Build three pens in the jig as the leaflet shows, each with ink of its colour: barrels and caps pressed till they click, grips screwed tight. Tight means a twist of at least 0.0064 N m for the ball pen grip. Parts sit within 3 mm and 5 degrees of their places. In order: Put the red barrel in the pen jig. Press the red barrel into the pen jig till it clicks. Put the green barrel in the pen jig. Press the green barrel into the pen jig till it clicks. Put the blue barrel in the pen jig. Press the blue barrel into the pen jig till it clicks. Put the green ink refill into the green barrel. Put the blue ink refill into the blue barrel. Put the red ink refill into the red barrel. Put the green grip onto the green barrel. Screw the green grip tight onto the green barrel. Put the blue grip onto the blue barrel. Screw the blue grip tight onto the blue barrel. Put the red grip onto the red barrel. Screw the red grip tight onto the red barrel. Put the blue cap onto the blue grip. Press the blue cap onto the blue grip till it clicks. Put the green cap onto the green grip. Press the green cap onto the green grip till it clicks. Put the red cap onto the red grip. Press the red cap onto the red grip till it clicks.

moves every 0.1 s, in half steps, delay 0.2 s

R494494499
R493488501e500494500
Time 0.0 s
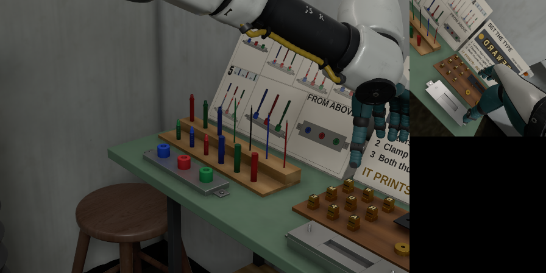C524 R559592455500600500557500582096t515488623i521606624m504606625r487607622l472604602e479515407

R493474501e500480500
R491458500e499466497
R492450498e500448500
R489456499e502452501
R489474499e502470501
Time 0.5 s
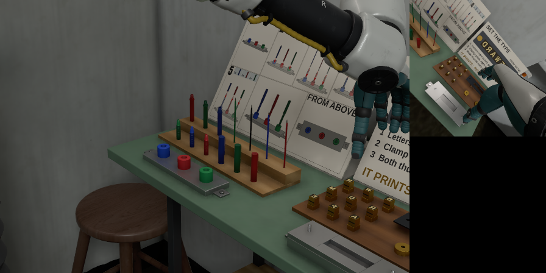C524 R560587455500600500557500582096t515488623i521606624m504606625r487607622l472604602e479512407

hold
hold
R496496500
hold
hold
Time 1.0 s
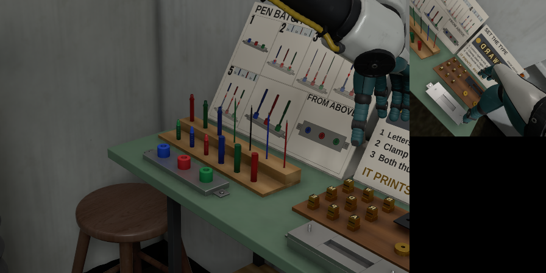C524 R559584455500600500557500582096t515488623i521606624m504606625r487607622l472604602e479505407

B498502502
B492510511
B483521525
B476529536
B473532539
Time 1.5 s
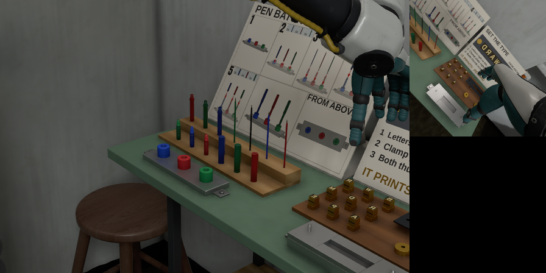C524 R558585458499600500555500583096t515488623i521606624m504606625r487607622l472604602e479505408

B476528534
R488492493 B484519522
R500500493
R511508498
hold
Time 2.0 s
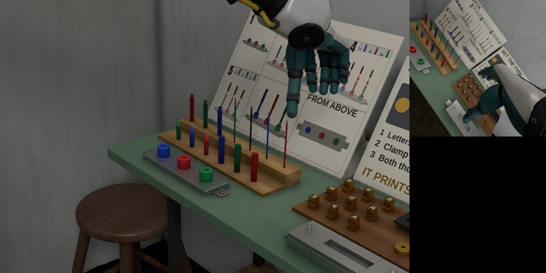C524 R538582476501600500546500589096t515488623i521606624m504606625r487607622l472604602e468505419

hold
hold
hold
hold
hold
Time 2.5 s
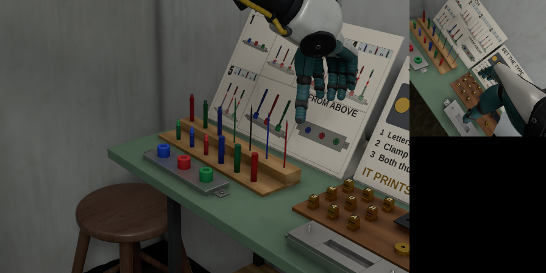C524 R541584477500600500546500589096t515488623i521606624m504606625r487607622l472604602e468505419

hold
hold
hold
hold
R494490506504500498500
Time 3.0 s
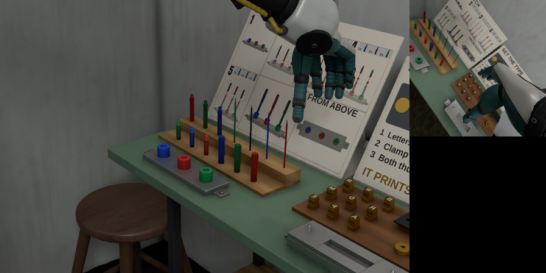C524 R541584476500600500546500589096t515488623i521606624m504606625r487607622l472604602e467505419

R498484515508502495500
R502480527513504491500
R507472538518506487500
R510466547521510485500
R515458555527514484500
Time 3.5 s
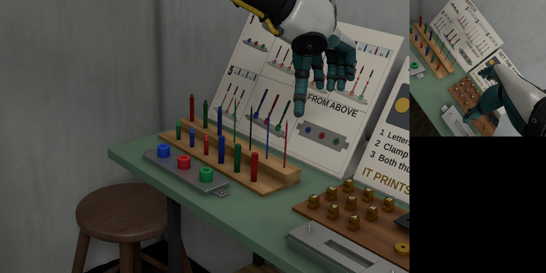C524 R542582480503600506548493588096t515488623i521606624m504606625r487607622l472604602e467506419

R516452557530516483500
R518446557531520482500
R519444552531524484500
R516444549530530486500e492532490
R513452539526532488500
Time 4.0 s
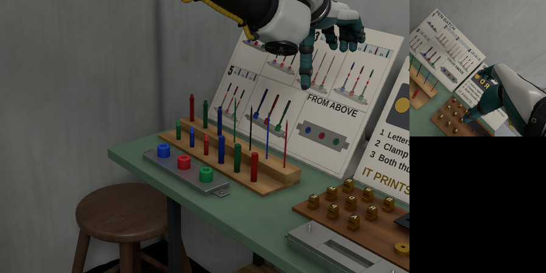C524 R548572495519594527556467576096t515488623i521606624m504606625r487607622l472604602e467509417

R509464527519534493500
R504488509510532495500e487554494
R498512499501532498500
R486526496493526503500
R472538499487522509500
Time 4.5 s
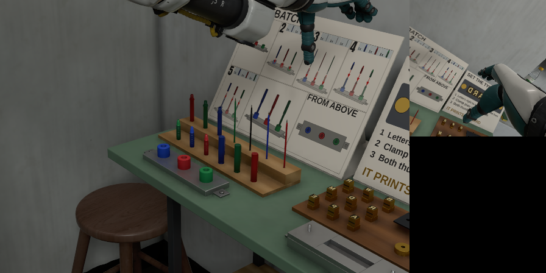C524 R552565502533588535570452553096t515488623i521606624m504606625r487607622l472604602e465516416

R461544506481516514500
R448546514481510519500
R438544522479502522500
R433540526480496523500
R431532530482492521500
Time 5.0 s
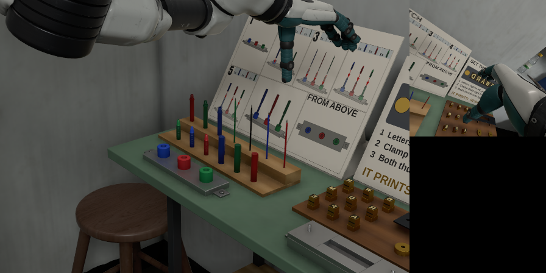C524 R544575502528594519582466546096t515488623i521606624m504606625r487607622l472604602e460532418

R432526528484488521500
R437520528485486519500
R445514527488486516500
R453508522490488512500
R464504515494490510500
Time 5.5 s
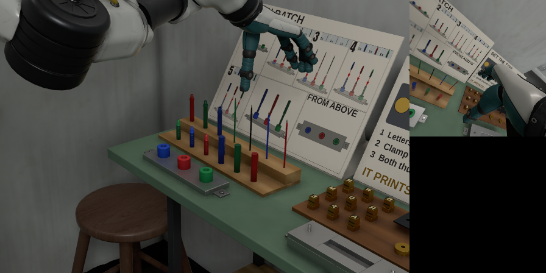C524 R528583509510599507581488557096t515488623i521606624m504606625r487607622l472604602e457543424

R479500508
R491498504
hold
hold
hold
hold
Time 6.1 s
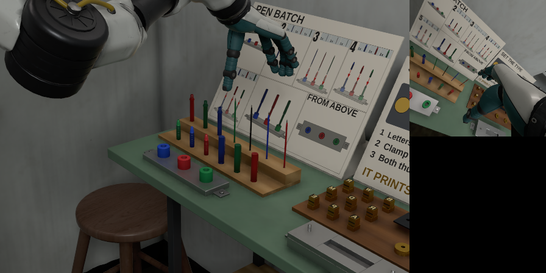C524 R522585511504600504579495562096t515488623i521606624m504606625r487607622l472604602e456546427

hold
R496494502
R496492502
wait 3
B502503498
B509512490
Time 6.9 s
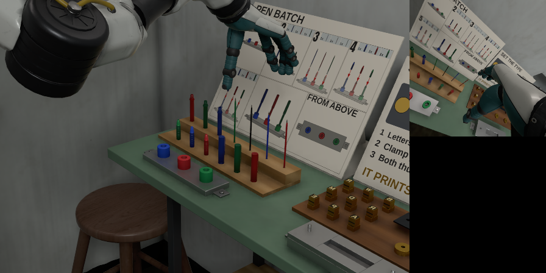C524 R522584511504600504579495561096t515488623i521606624m504606625r487607622l472604602e456546427

B519524479
B528535471
B533541466
B533541467
B528534472
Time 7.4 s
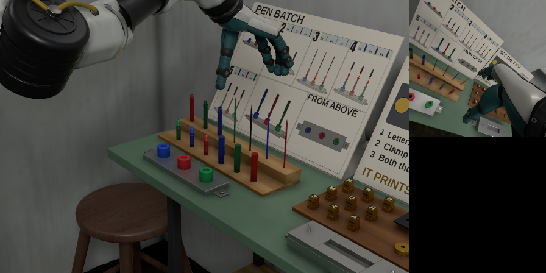C524 R518584512504600504582494556096t515488623i521606624m504606625r487607622l472604602e449547432

B518523481
hold
hold
hold
hold
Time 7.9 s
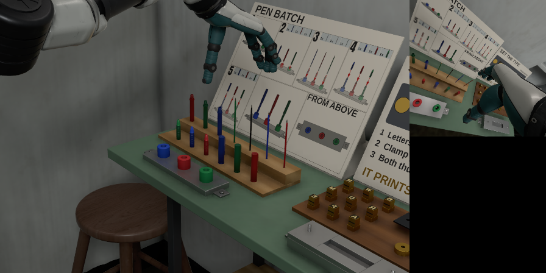C524 R515584517505600503586495550096t515488623i521606624m504606625r487607622l472604602e439546440

hold
hold
hold
hold
hold
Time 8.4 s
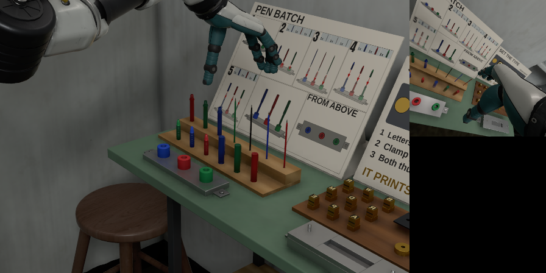C524 R515584516505600503586494551096t515488623i521606624m504606625r487607622l472604602e439546440

hold
hold
hold
Rr500497501
Ri501500500m501500500r500476499l501488505
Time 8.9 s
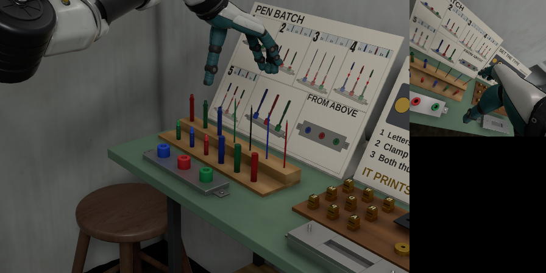C524 R515584515505600503586495550096t515488623i521606624m504606625r487607622l472604602e439546440

Ri502500500m502500500r501442481l504457504
Rr502440455l507437481
Ri502500500r503461449l506449456
Rl503477456
Rr501499488
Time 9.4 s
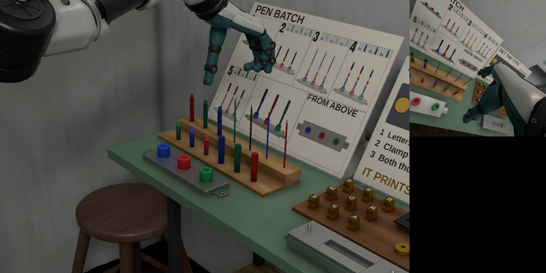C524 R515584515505600503586495550096t515488623i523606624m506606625r489544592l477549597e439546440

Rl500500494
R497500507t500508501i500489501m500492500r500500496l500501497
R491508524500496500500t500512501i500485501m500488500
R485516546500492500500t500514501i500487500m500488500
R480524561500490500500t500512500i500489500m500488500
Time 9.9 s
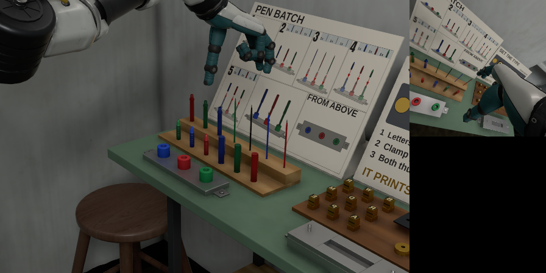C524 R515584516505600503586495551094t515492624i524599626m506602625r490540568l478539561e439547441

R479526569500490500500t500513500i500488500m500488500
R477528569498490499500t500513500i500487500m500488500
R477526569498490499500t500513500i500488500m500488500
R477526569500488500500t500511500i500488500m500488500
R479526569501488498500t500509500i500488500m500488500
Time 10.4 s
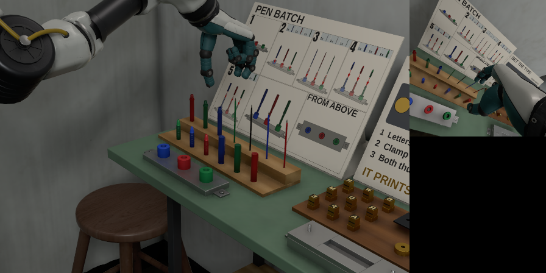C524 R510591531504600503582495557053t515512624i524578625m506583625r490540566l478539560e433561458

R478526567501490498500t500509500i500493500m501488500
R477526569501490498500t500509500i500494500m501493500
R478526567500490500500t500503500m500495500
R478526567500490500500t500504500m500497500
R478526567500490500500t500502499i500498499m500498499
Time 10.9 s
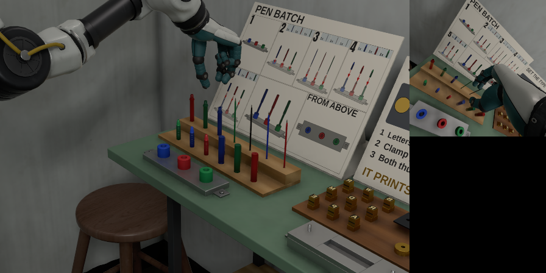C524 R505598547504600504576495565024t515527625i524565626m507566625r490540566l478539560e427568476

R478526567501488498500t500501500i500499500m500498500
R478526567501488498500t500503499i500498499m500498499
R478526567500490500500t501507498i499497499m500496499r500501498l501500498
R477526569500490500500t500500501i500501500m499500500r500501500l501500500
R478526567500490500500t500502500i500499500m500499500l500500499
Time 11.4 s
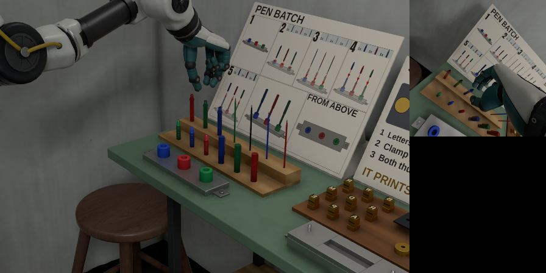C524 R500605564504600504570495572018t515530624i524562625m506563625r490540566l478539560e422569492

R476526566501490498500t500505499i500498500m500498499r500500498l500500498
R477524564501490498500t500499500i500501500m500501500r500500501l500500501
R480522557501490498500i500503501m500502501l500500501
R483516545500492500500
R490508526
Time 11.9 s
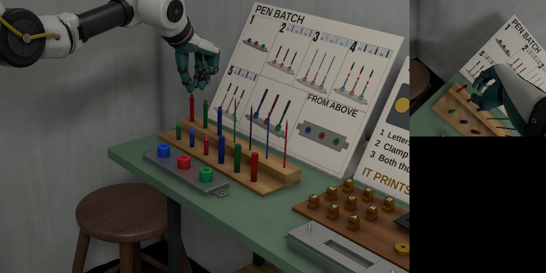C524 R495613580503600504563495577013t515533623i523561625m506561624r490540565l479539559e418566506

hold
R498496499501500498500
hold
hold
R498508499
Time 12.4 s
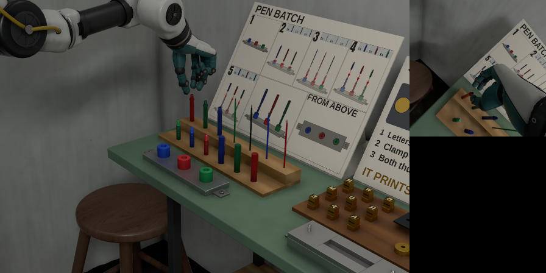C524 R494615585503600504561495579018t515530624i524564626m506563625r490540566l479539560e418563511

R498524499
R496540498
R496544498
R496534498
hold
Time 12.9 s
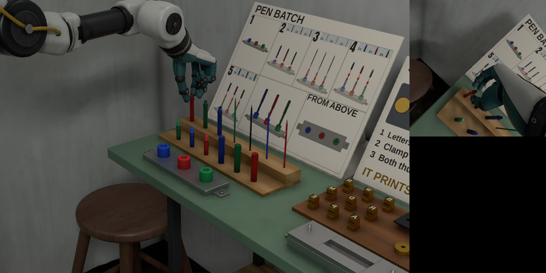C524 R494621584503600504561495579018t515530624i524564626m506563625r490540566l479539560e418563512

hold
hold
hold
Rt500504500i500494500m500495500
hold
Rt500504500i500494500m500495500
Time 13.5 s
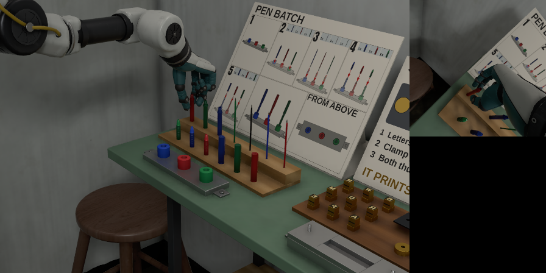C524 R494624584503600504561495579018t515530624i524563626m506563625r490540566l479539560e418562512

Rt500504501i500494500m500495500
Rt500503500i500494500m500495500
Rt500504500i500494500m500495500
Rt500504500m500495500
Rt500505498i499497498m500498498r500500499
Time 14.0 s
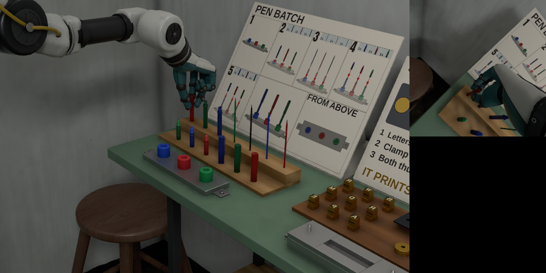C524 R494624584503600504561495579004t515536625i524554626m506555626r490540566l479539560e418562512

Rt500510497i499496498m500497498r500500497l500500497
Ri499497498l501500497
R498488499t501510497i499496499m500495498r500500497
R498466499r500500497l501501498
R497440492l500500498
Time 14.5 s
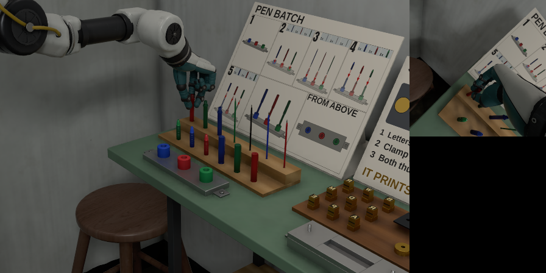C524 R494624584503600504561495579000t515538624i524552625m507555626r490540564l479539557e418562512

R495422473i499495498r500500497l500500498
R493424444r500500497l500500498
R492448408500498500500
R489476382r499501497l500501498
R487494366
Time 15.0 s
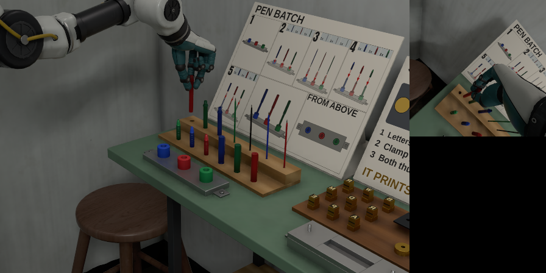C524 R494610578504600504561494579000t515538624i524551626m507554626r491540560l479540554e417566506

R488498364499498502500
R489498363r500501499l500501499
R488498373499496502500
R488498397
R490496431
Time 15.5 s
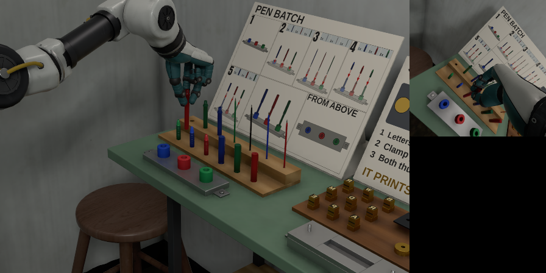C524 R492609546504600504560494580000t515538624i524551625m507554626r490542557l478541552e419573473

R494496466
hold
hold
hold
R500498500
